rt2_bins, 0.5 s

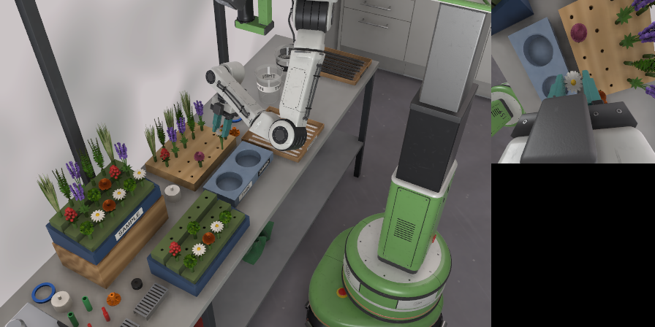R 614 137 915, 6 34 -94, 99 -17 1, 35. Base. Camera -285 1319 2192, 40 -59 -70, -85 -52 -5

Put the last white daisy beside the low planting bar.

0 57 185 139 127 128 170 165 128 128 128
